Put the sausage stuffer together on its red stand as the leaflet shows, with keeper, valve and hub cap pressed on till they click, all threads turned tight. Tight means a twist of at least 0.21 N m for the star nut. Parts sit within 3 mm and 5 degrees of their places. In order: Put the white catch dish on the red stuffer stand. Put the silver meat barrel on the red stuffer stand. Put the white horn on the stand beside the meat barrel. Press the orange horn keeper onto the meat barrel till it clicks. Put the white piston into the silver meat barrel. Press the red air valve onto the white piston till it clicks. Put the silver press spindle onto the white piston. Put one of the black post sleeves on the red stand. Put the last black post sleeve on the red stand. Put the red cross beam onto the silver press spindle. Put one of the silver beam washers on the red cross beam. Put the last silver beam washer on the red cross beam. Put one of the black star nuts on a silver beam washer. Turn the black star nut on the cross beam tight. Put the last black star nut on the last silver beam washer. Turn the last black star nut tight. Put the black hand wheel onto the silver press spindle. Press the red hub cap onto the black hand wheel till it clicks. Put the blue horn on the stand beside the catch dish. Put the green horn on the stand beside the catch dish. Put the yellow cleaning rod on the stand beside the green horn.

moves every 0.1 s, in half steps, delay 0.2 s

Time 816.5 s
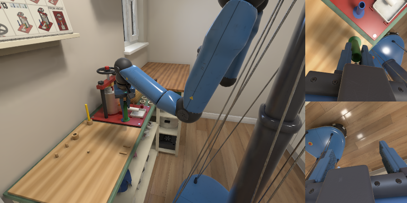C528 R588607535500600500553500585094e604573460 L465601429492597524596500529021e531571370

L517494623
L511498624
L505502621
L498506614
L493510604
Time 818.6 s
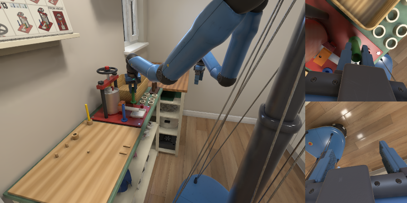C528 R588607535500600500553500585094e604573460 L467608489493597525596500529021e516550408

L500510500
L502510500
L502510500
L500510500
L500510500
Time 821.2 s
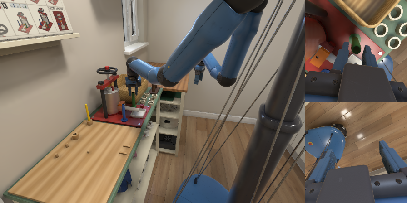C528 R588607535500600500553500585094e604573460 L467611487492596526596500529031e517552406

L480480419500496500500
L466480404500494500500
L451478396498492500500
L437476397498490500500
L422478405500488498500
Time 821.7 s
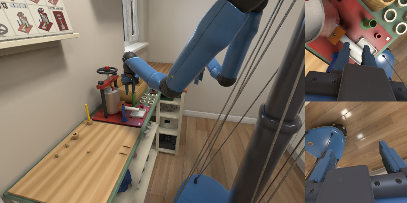C528 R588607535500600500553500585094e604573460 L463602470491596525595500533028e519560394

L410482416500486498500
L399486427498484500500
L392488436498484502500
L393494448500488502500
L398500461500490500500
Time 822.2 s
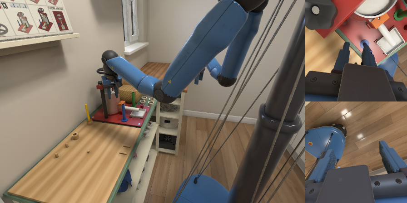C528 R588607535500600500553500585094e604573460 L441596445489597524590500544028e511560386

L410506474500492500500
L425510486500494502500
L442514494500496502500
L460516500500496502500
L478512502
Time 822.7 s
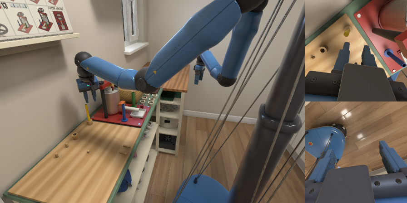C528 R588607535500600500553500585094e604573460 L414598435487597523586500552028e492546387

hold
hold
hold
hold
L500514504
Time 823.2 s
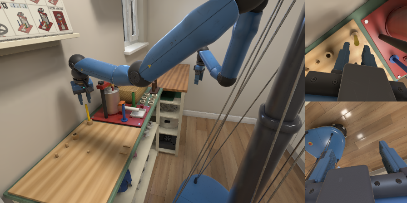C528 R588607535500600500553500585094e604573460 L409600435486596522585500553028e490544387

L497528508
L495536510
L493538509
L495534508
L497524506500500500500
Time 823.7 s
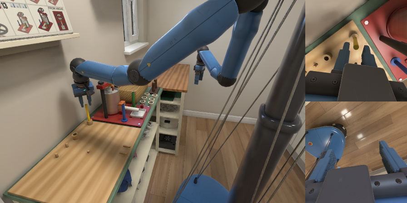C528 R588607535500600500553500585094e604573460 L409605437486596522585500553028e488542388

L498510504
L500502500500500500472
hold
hold
hold
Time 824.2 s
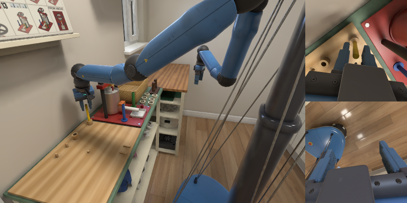C528 R588607535500600500553500585094e604573460 L408611438486597522585500553028e486539390

hold
L500500500
L500496500
L500476500
L502456498
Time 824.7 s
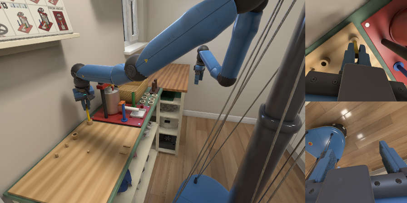C528 R588607535500600500553500585094e604573460 L408611438486597522585500553011e486539390

L511450495
L525452493
L553458494
L581464499
L603472517
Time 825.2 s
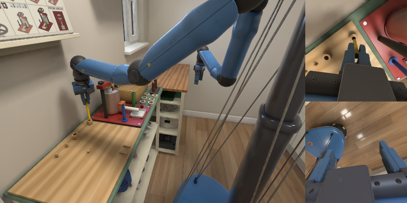C528 R588607535500600500553500585094e604573460 L410600437486596522585500553011e490544388

L615478536
L615486554
L611492568
L604496580
L598502585
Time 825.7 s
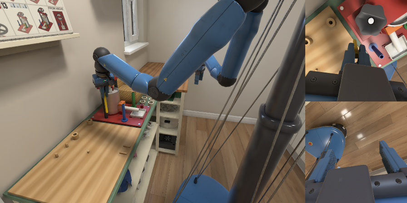C528 R588607534500600500553500585094e604573460 L437593444485596522585501553011e509558387

L593506590
L591510592
L583514587
L574520582
L561522569
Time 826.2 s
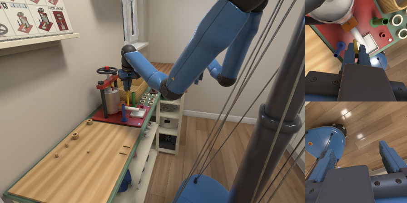C528 R588607535500600500553500585094e604573460 L464594467486597522585500553011e520560395

L550524556
L536524538
L524518525
L511510511
hold
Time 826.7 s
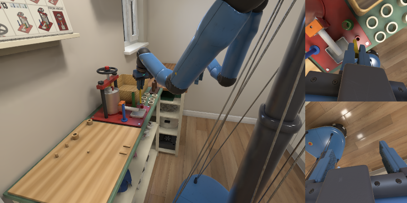C528 R588607535500600500553500585094e604573460 L480600484486597522585500553011e526558402

hold
hold
hold
L500502500
L500506500
L500510500
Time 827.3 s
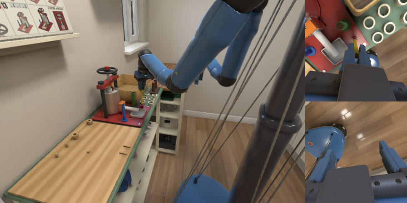C528 R588607535500600500553500585094e604573460 L481601486486597522585500553011e526558403

L500512500
L500510500
L500510498
L500510498
L500510500
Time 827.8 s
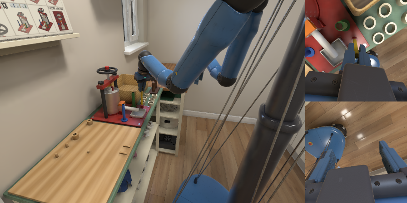C528 R588607535500600500553500585094e604573460 L481604486486597522585500553011e526558403

L500510500
L502510500
L502510500
L500510500
L500510500
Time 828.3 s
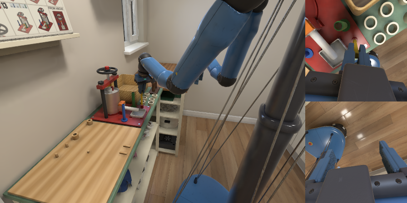C528 R588607535500600500553500585094e604573460 L481607486486597522585500553011e526558402

L500512500
L500512498
L500508498
hold
hold
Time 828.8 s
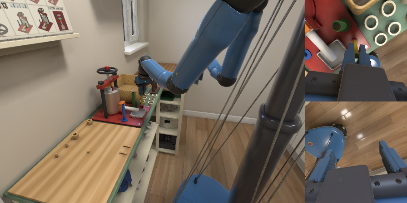C528 R588607535500600500553500585094e604573460 L481610486486597522585500553011e526558402

L500502500500500500511
hold
hold
hold
hold
hold
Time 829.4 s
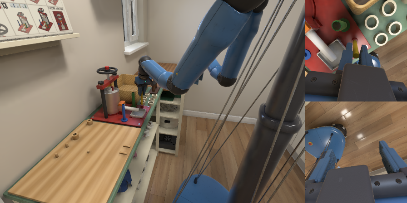C528 R588607535500600500553500585094e604573460 L481611486486597522585500553022e527558402

L502488498
L505470494
L507456489
L509450487
L517446488500500500520
